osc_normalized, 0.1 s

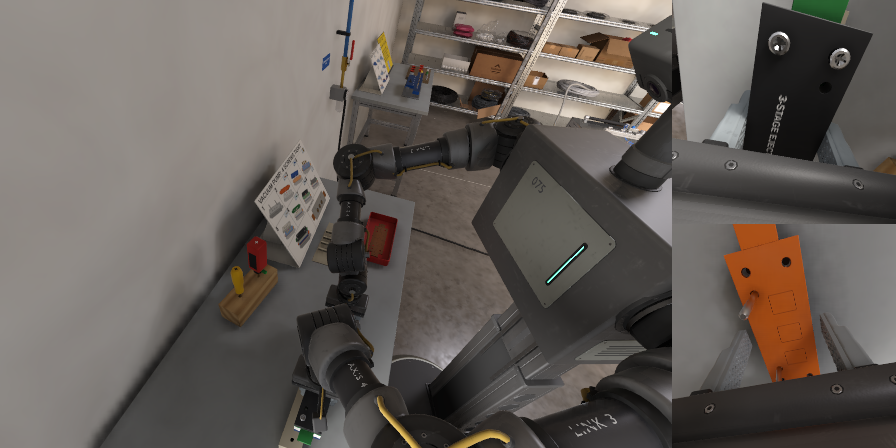R 423 -90 46, 0 0 -100, -95 33 0, 70. L 504 142 137, 0 0 -100, 95 -32 0, 56. Base. Camera 558 360 862, -11 -72 -68, -99 5 11

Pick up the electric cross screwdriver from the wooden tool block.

[0.002, -0.003, 0.076, 0.000, 0.000, 0.000, -0.27, 0.000, 0.000, 0.000, 0.000, 0.000, 0.000, 0.17, 0.000, 0.000, 0.000]
